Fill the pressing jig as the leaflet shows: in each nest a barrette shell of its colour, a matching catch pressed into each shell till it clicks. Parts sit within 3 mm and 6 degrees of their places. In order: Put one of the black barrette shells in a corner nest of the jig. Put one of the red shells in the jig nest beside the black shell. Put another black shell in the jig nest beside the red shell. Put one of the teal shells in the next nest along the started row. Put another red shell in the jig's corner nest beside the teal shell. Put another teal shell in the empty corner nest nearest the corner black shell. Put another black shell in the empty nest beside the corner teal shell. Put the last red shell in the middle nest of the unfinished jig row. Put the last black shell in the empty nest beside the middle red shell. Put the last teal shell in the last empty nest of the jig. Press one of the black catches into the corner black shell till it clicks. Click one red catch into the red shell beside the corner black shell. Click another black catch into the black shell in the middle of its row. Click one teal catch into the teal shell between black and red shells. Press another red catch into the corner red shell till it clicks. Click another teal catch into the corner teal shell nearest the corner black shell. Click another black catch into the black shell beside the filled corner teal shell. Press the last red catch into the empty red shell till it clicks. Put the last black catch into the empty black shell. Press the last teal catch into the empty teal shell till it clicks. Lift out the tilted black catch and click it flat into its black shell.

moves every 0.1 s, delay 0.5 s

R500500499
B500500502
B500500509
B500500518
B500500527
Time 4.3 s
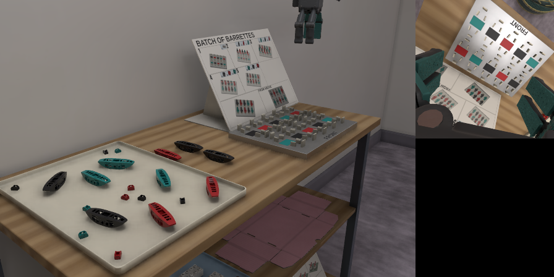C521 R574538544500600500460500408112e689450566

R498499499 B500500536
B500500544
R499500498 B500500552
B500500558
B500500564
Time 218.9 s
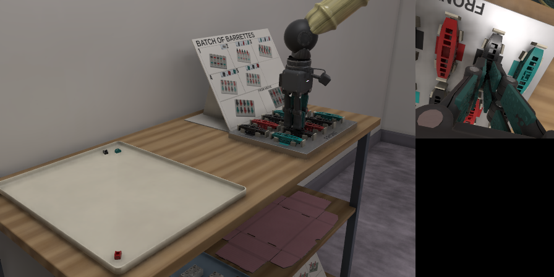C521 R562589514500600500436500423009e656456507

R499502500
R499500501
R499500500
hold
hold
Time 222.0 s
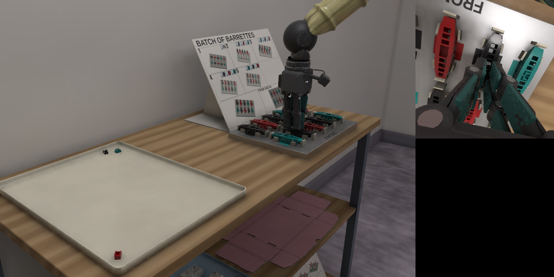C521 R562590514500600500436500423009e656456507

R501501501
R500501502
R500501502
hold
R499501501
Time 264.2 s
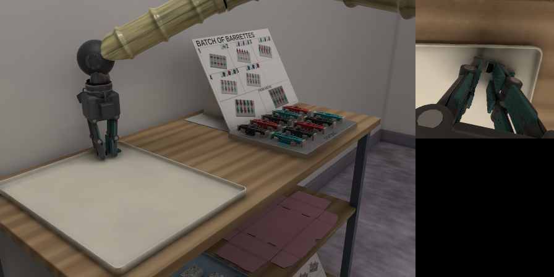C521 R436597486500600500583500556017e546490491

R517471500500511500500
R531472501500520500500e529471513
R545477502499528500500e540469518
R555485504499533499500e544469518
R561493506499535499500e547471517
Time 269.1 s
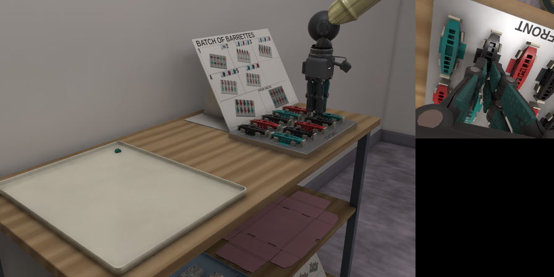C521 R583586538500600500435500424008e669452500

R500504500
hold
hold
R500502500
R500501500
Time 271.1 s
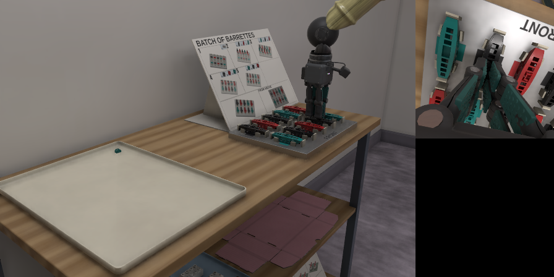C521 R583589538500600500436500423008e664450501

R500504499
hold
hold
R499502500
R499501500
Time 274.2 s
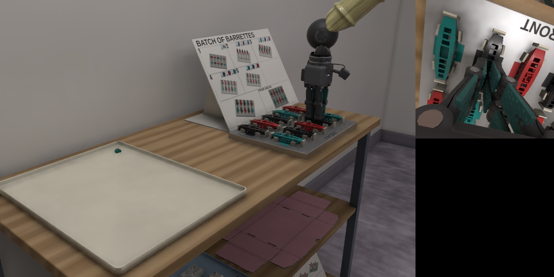C521 R583590538500600500436500423008e663450501

R500497499
R500494499
R500494499
hold
hold
hold
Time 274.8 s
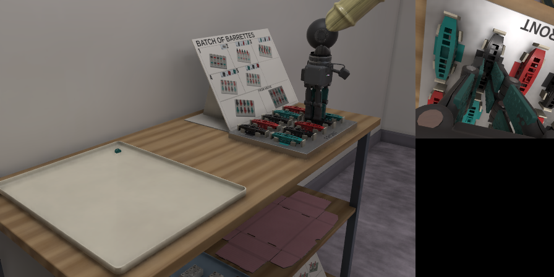C521 R583590538500600500436500423015e663450501

R499500500500500500485
hold
R500499499
hold
R500501499
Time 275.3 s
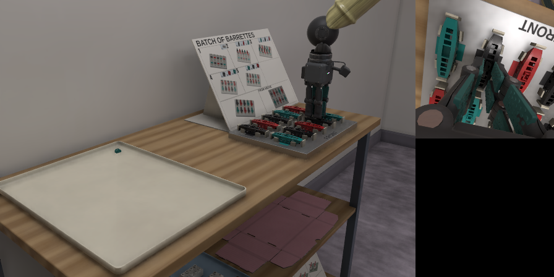C521 R583589538500600500436500423015e664449501

R499503500
R499508500e500507504
R500513500
R501515499
R501515499
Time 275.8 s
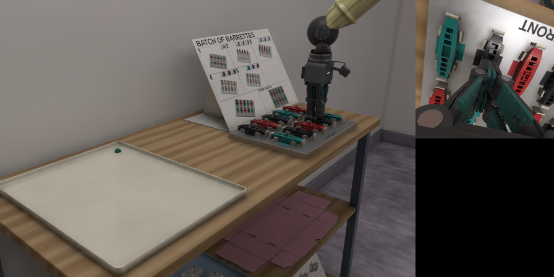C521 R583589538500600500436500423000e664449501

hold
R501515499
hold
R501516499
R501518499
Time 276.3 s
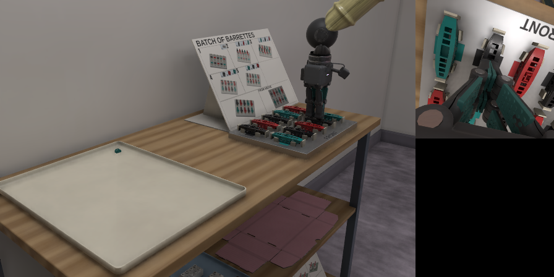C521 R583590538501600500436501423000e663451502

R501519499
hold
hold
R501509499
R501500499e508501498
R501491499
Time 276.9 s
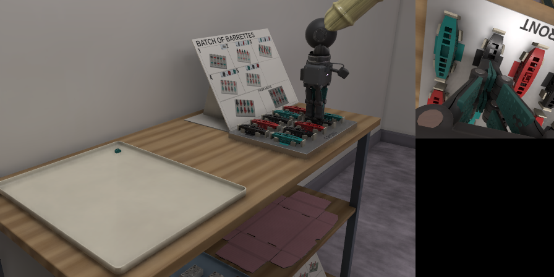C521 R582590538502600500436501423000e662450502

R499484498
R492482492500497500500
R481485484500493500500e494494499
R469489477500489500500e485496503
R460492472500486500500e475496505
R453496467500484500500e465497507
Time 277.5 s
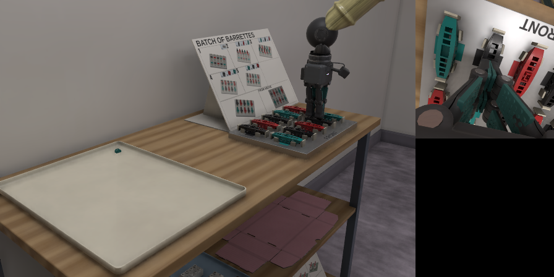C521 R583589538500600500436500423000e664450501

R449499467500484500500e458497508
R445500467500484500500e452498508
R444500468500484500500e450498506
R443500468499484501500e448500504
R442500471499484501500e448501502
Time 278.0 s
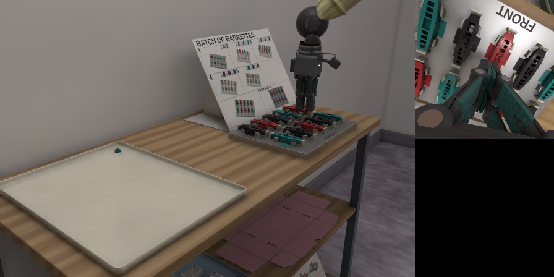C521 R570582529500600500448500414000e658445500

R442500474500484501500e448503500
R441500475500484501500e448505498
R440499477500485501500e449507497
R440499479500485501500
R439499482500484501500
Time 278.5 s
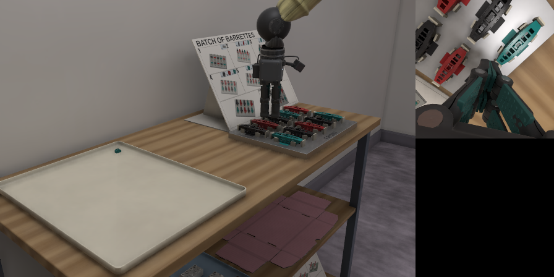C521 R541581512501600500476500403000e631444503

R438500483500484501500
R437500485500484501500e452518494
R438500488500484501500
R437499490500484501500
R436499492500484501500
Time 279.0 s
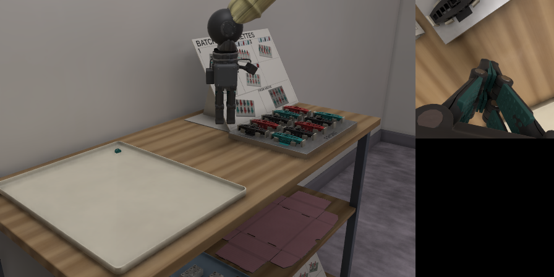C521 R513581500501600500502500400000e602446502

R435499494500484501500e455526488
R437500496500485501500e456530488
R443504499500488501500e459529486
R448508500501491501500e462528484
R460509500501495501500
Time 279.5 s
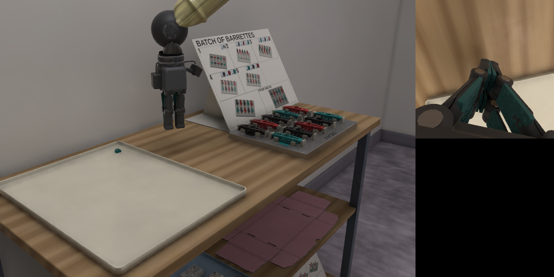C521 R480582491501600500532500405000e575455497

R473508501
R486504502
hold
hold
hold
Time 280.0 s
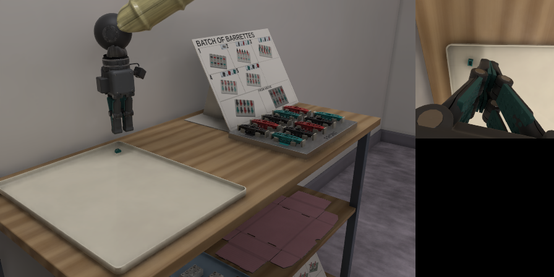C521 R447583489501600499555499417000e551470489

hold
R500500501
R500500502
R501500502
hold
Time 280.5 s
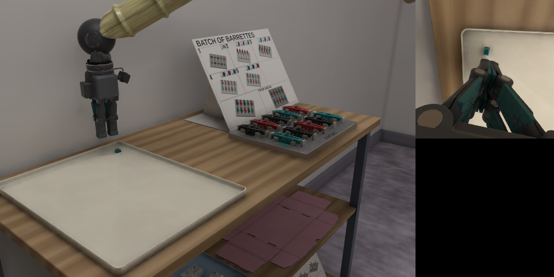C521 R437586489500600500558500418000e545475486

hold
hold
hold
R499500499
hold
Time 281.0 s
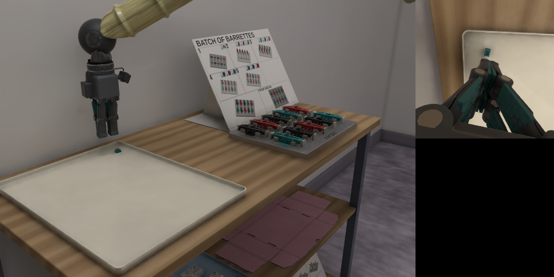C521 R437586489500600500558500418000e545475486

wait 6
R504507503500495500521
R507515505500491500500
R506523505500494500500
R502525502500498500500
R500519499
R500510499
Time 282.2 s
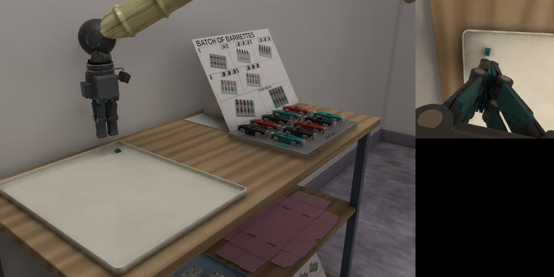C521 R437586489500600500557500418000e545475486

R500503500
hold
hold
hold
R500499500500500500479
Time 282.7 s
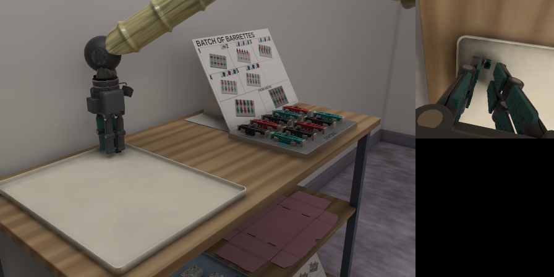C521 R439597491500600500564500423021e545481488

hold
hold
hold
R500498499
R500489499e505496503
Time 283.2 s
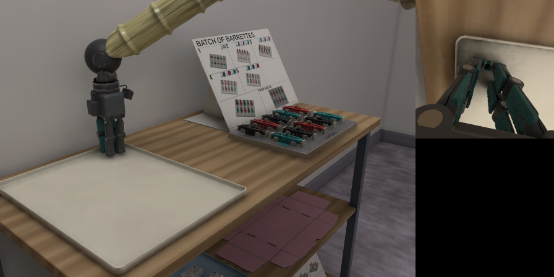C521 R439597491500600500564500423021e544481488

R502479499
R512472500500503500500
R523472498500507500500
R537474497500511500500
R550480498499514500500e540466514
R558489500499515500500e546470516
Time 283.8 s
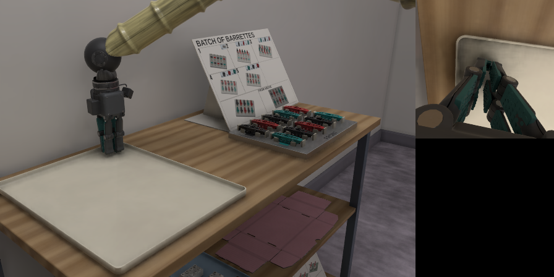C521 R439596491500600500564500423009e545480488

R562497502499515499500e545475515
R563500505499516499500e545477513
R563500507500516499500e546478511
R563500509500516499500e546482510
R562500512499515499500e547484509
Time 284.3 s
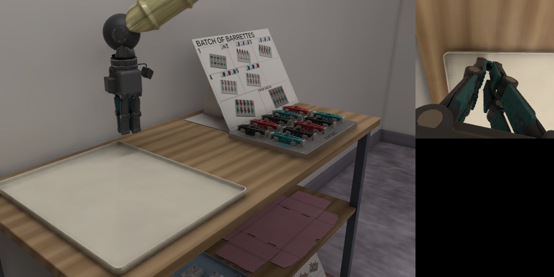C521 R454582490499600501552501414009e559464492

R562501516499516499500e550486509
R561500518500516499500e549489508
R560500520500515499500e550491506
R559500522500515499500e551493505
R559500524500516499500e553496504
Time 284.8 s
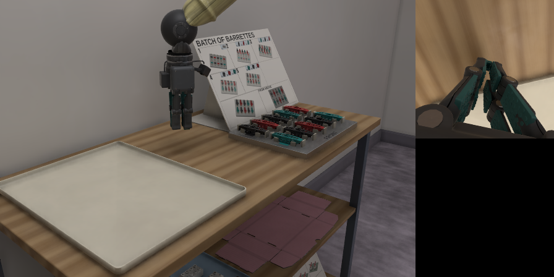C521 R488581493499600501525501403009e585451499

R558500526500516499500e553497502
R557501528500516499500e552500501
R556500530500516499500e552502499
R555500531500515499500e550503497
R554500533500515499500e548504495
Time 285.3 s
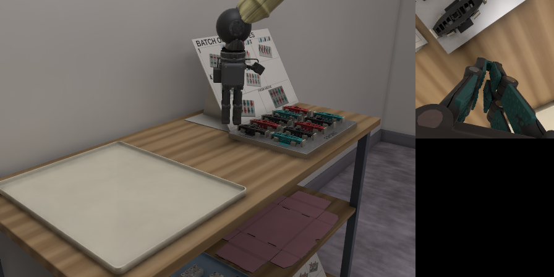C521 R520581503499600500497500400009e613445503

R553500535501516498500e545505494
R553500537501516498500e543505493
R552499538500516499500e539504492
R551500538500515499500e525494489
R546503536501513499500e501480487
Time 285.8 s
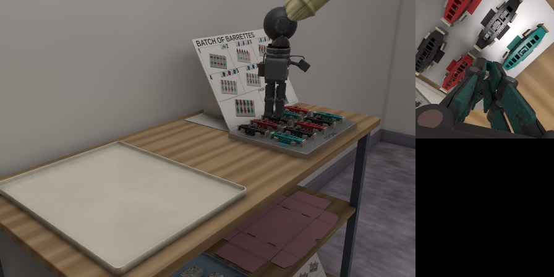C521 R551581518499600499468499405009e643446504

R539505532501509499500e484475489
R531504526501505499500e482480493
R521503517e486489497
R511502509e491495499
Re496499500
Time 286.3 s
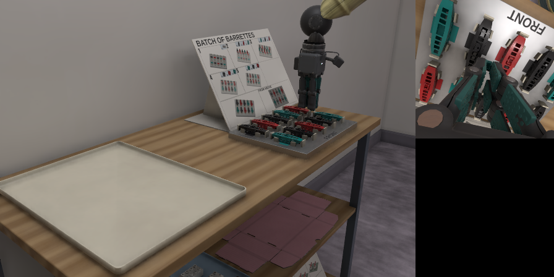C521 R579582537499600499442499418009e665448500

R500501501
hold
hold
hold
R499498498
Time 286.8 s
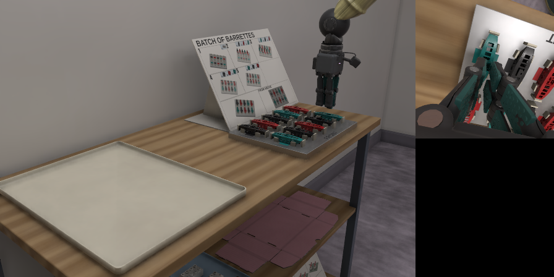C521 R593584549499600500435500424009e660440496

R499498498
hold
hold
hold
hold
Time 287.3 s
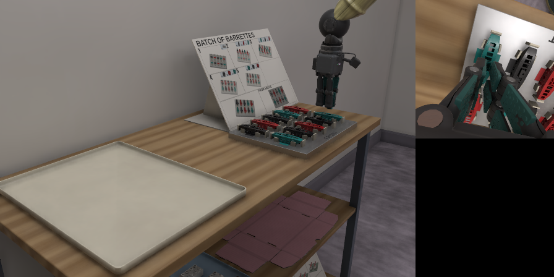C521 R593584549500600500435500424009e659440496

hold
hold
hold
R500500500
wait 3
R500505500
R500511501
R500512501
R500509500
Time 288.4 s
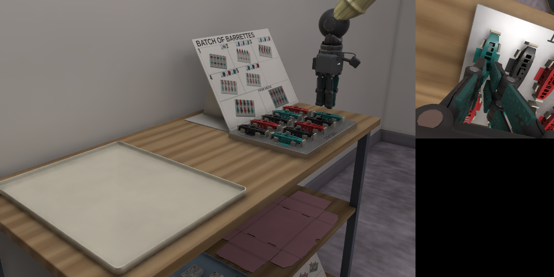C521 R593584549500600500435500424009e659440496

R499505499
R499502498
R499504499
R500505499
hold
